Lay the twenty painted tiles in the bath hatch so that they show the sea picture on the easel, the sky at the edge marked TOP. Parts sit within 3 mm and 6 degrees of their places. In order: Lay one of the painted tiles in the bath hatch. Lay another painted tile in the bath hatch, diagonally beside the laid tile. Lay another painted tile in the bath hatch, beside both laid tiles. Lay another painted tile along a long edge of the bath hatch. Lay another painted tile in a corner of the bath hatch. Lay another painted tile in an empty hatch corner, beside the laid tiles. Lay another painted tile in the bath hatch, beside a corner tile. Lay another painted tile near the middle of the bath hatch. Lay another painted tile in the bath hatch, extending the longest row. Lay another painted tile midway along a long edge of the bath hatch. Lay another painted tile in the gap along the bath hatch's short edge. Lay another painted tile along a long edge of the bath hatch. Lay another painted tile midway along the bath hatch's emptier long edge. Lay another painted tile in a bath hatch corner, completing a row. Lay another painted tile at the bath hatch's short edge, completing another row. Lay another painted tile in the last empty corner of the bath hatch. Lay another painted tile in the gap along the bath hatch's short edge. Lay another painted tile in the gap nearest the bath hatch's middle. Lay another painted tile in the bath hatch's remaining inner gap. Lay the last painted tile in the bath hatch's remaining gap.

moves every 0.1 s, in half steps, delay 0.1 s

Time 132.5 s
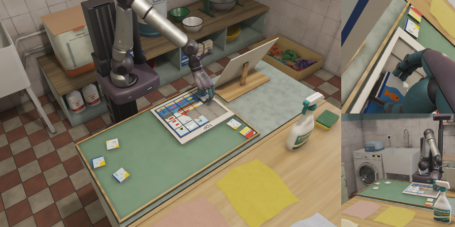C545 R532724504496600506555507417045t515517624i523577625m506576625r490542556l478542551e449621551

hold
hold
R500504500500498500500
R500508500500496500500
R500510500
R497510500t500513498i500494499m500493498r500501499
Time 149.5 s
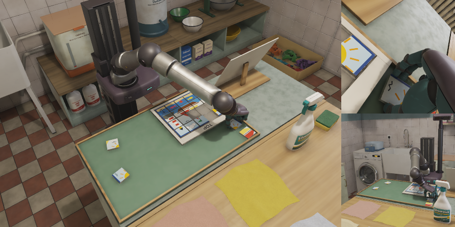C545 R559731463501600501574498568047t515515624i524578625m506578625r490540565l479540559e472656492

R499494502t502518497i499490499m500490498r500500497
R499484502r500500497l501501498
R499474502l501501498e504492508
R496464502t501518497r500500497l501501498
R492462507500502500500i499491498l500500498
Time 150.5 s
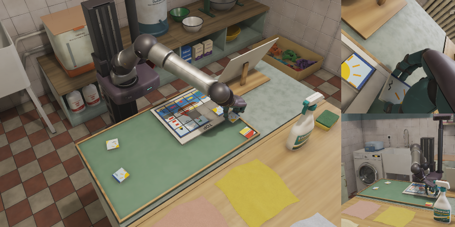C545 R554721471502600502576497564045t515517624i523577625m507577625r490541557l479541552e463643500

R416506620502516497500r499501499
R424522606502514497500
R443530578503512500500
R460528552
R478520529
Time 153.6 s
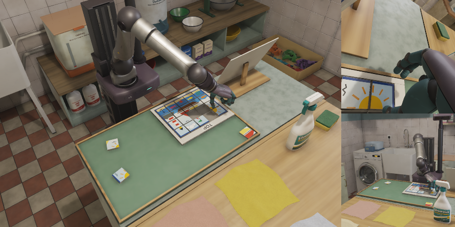C545 R549719479503600501599497512058t515511624i524583625m506584625r490540566l479540559e453629515

R588502381499610502500
R587508383499608502500
R578516394497598500500
R568524411496584499500
R549526436496562499500
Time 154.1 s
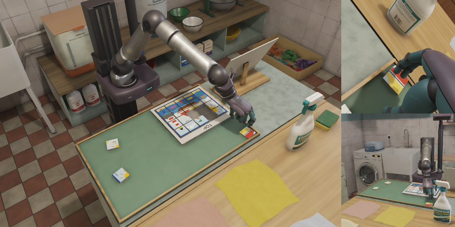C545 R568722454501600500577499436058t515511624i524583625m506584625r490540566l479539560e482641525

R532526459496542499500
R516518479497522500500
hold
R500502497
hold
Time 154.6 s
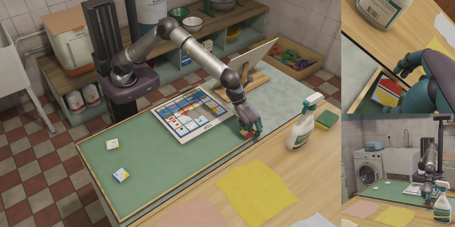C545 R573726448501600499564498423058t515511624i524583625m506584625r490540566l479539560e491648527

hold
R500492497516500515500
R501490496531500526500
R501496496529500525500
R497508498
R496512502
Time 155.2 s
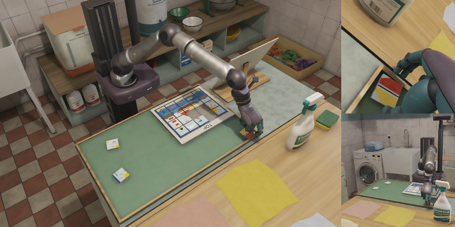C545 R573725448490599512563515424058t515511624i524583625m506584625r490540566l479539560e494655520

R496512502
R491508508
R486504515m500499500
R483500519
R480498520
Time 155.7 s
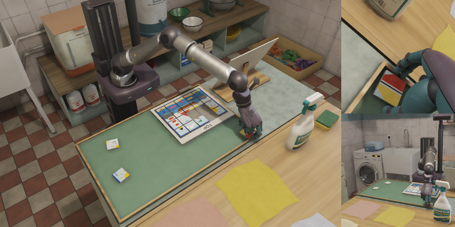C545 R571727450489599513563517424058t515511624i524583625m506583625r490540566l479539560e493653521

R479498521
R481498521
R486494515
R492490507
R496482502
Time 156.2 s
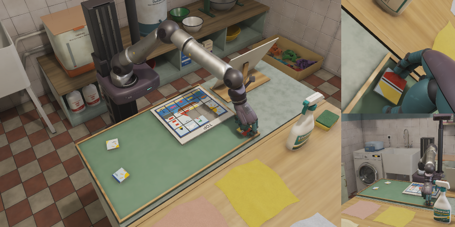C545 R568727453489599513563517424057t515511624i524583625m506583625r490540566l479539560e491650524

R497478500497500498500
R498486499484500485500
R499498502471500475500
R498504503473500477500
R496502502
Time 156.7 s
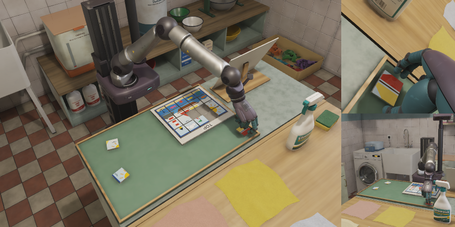C545 R569725453495600506564508424057t515511624i524583625m506583625r490540566l479539560e489646528

hold
hold
hold
R497498500
R500504497500504500500
R504512495500510500500
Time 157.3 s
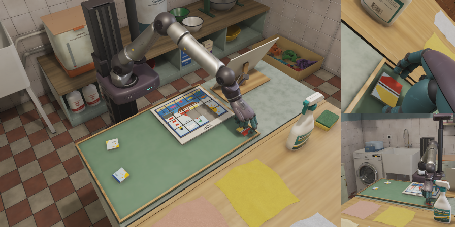C545 R569725453501600499564498423057t515511624i524583625m506583625r490540566l479539560e488644531

R506520495500512500500
R504522498
R500520500
R497516500
R497512500t500512500i500488500m500488500
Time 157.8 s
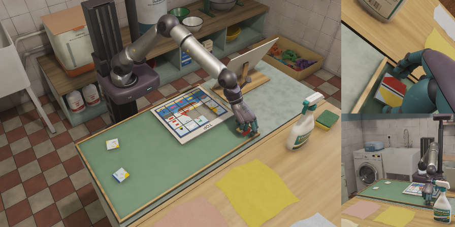C545 R570730452501600499560498420057t515511624i524583625m506583625r490540566l479539560e491647532

hold
Ri500489500m500489500
Rt500502500i500499500m500498499
Rt501510498i499497499m500496498r500501499l500501498
Rt501517497i499494498m499493497r500500497l500500497
R497496500t501519497i499492499m499492498l501500497
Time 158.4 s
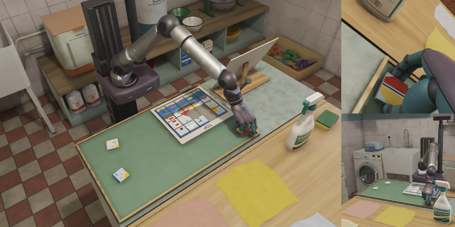C545 R570731452501600499560498420046t515514624i524575625m506575625r490540565l479539558e492647531

R497486500t501520497i499492499m500491498r500500497l501500497
R494474501498502499500m500491498r500500497e499494514
R488462506498508499500i499491498l500500498
R472458517498520499500r500500497l500500498
R449456531498538499500
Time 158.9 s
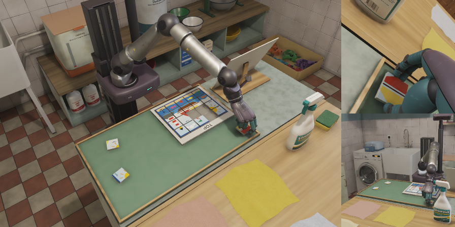C545 R568726453501600498556498417045t515515624i523575625m506575626r490540560l479539555e491646535

R422458543498558499500r500501497l500501498
R398460558496578499500
R384468563494590498500
R379478563493598500500r500501498l500501498
R380488559494600501500
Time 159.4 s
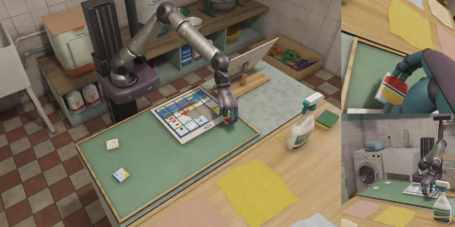C545 R551720463501600496514496401045t515515624i523575625m506575626r490541558l479540552e490643555

R385494555493600502500
R390498552495600504500r499502499l500501500
R394502550494600505500
R402508543496596505500
R416518537496584505500e535552514
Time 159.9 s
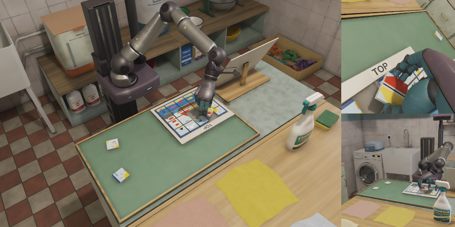C545 R528719473496600493446492416045t515515624i523575625m506575626r490543556l478542551e493651573

R435526526496566505500
R454530518499546504500
R470524510500530503500
R484514505
hold
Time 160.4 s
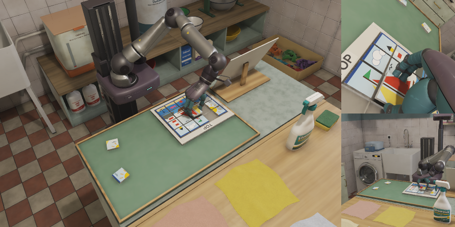C545 R517724478491599494418489444045t515515624i523575625m506575626r490543556l478542551e499659574

hold
hold
R497504500
R497510500500498500500
R497514500
R497512500t501514498i500494499m500493498
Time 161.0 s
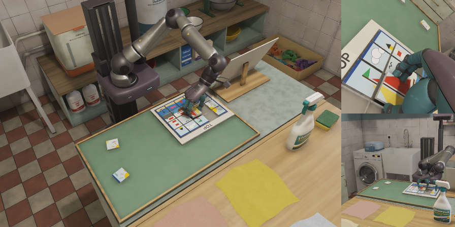C545 R517726478491599494417489445045t515515624i523575625m506575626r490543556l478542551e499660574

Rt500505500i500498500m500497500
R497502500t500499500i500501500m500501500
Rt500497500i500503500m500503500
Rt500495500i500505500m500505500
Rt500495500i500506500m500508500r500498504l501498503
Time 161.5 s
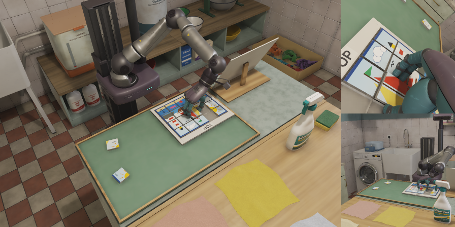C545 R517727478491599494417489445050t515513625i524577625m506577626r490543556l478542551e500660574

Rt500498500m500505500r500499504l500499503
Rr500498507l501498505
R499498502t501501500l500499503
R499490502r500500504l500500502
R497478500t500501500r500500502l500500502
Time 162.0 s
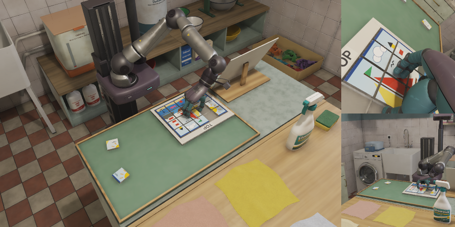C545 R517727478491599494417489445058t515510625i524582625m506583626r490541563l478540556e500660574

R491466496500498500500r500500502
R480462490500492500500
R457466477501484498500r500500502l501500501
R431474465501472498500l501500501
R402484448502462497500
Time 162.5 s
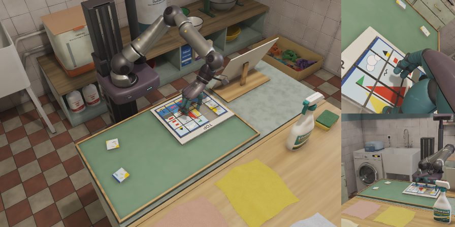C545 R511720475492599494422490438057t515510625i524582625m506583626r490541566l479540558e495654575

R377488437502452497500l500499501
R364492431502446497500
R359494430501444498500
R358496432501444498500
R357498436501444498500
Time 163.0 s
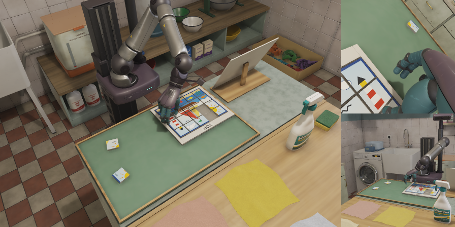C545 R485719461496600494450493414057t515510625i524583625m506583626r490541566l478539559e479636569

R356500438504444498500
R358502442503446500500
R375502453501452498500
R397502464501460498500
R413502472501466498500e392472450
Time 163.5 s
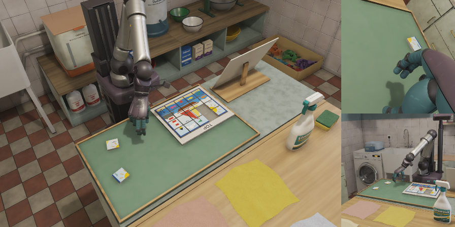C545 R458719450499600496484496401057t515510625i524583625m506583626r490541566l478539559e450621553

R422502473500470500500e415484460
R428502475500474500500e439492468
R435502480500476500500e458496473
R437502480502478501500e477498475
R438502483502478501500e488500473
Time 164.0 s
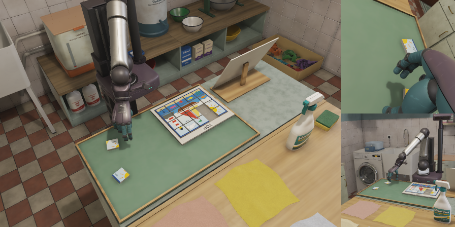C545 R445720445501600497502497400057t515510625i524583625m506583626r490541566l478539559e438619547

R436508481502476501500e495502466
R430516479500474500500e504504452
R427524477500472500500
R435526480500476500500
R451524485500480500500
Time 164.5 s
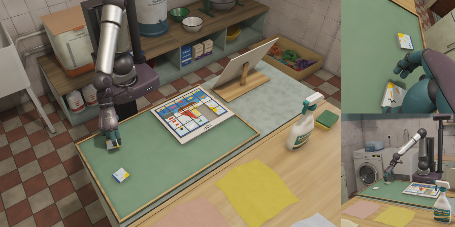C545 R430723441500600498521498402057t515510625i524583625m506583626r490541566l478539559e438619536

R470518493
R485510496
R494502498498498499500
hold
hold
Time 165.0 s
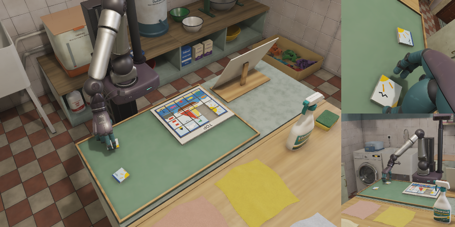C545 R427726439501600498526498404057t515510625i524583625m506583626r490541566l478539559e438620532

R499500502
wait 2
R500514503
R499528504
R499532504
R499526504t500506500i500494500m500494500
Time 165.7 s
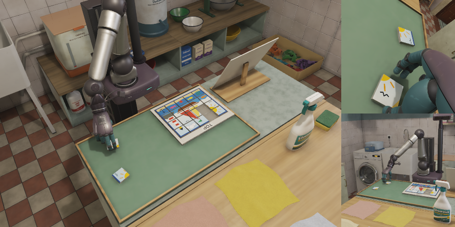C545 R427728439501600498526498404057t515510625i524583625m506583626r490541566l478539559e438621530

R500514503t500512500i500488500m500488500
Ri500488500m500488499
Rt500503500i500501500m500499499
Rt501509498i499500499m500499498r500500498l501501499
Rt501516497i499497499m500496498r500500497l501501497
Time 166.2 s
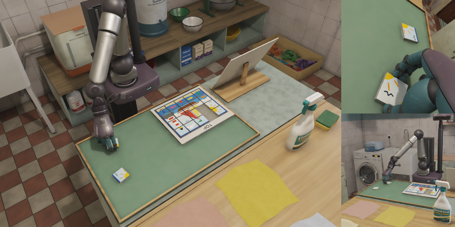C545 R427730440501600498526498404048t515514625i524576626m507576626r490541566l478539559e438621528

R500502500t501518497i499493499m499493498
R500492500t501519497i500491499m499492498r500500497l501500497
R501482498m500491498r500500497l501500498
R507468500m500491498l500500498
R519460505500498500500r500500497l500500498
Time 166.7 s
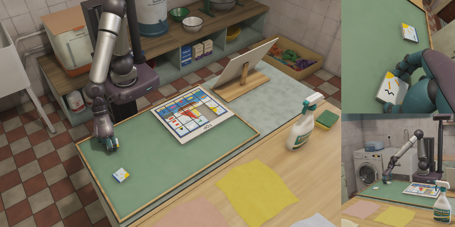C545 R427730440501600498526498404045t515516624i524576625m506576625r490541562l479540556e438621529

R549456512502496501500l500500498
R581458519502492501500
R615462527502490501500r500501497l500501498
R642466535502488501500
R657476542504486501500
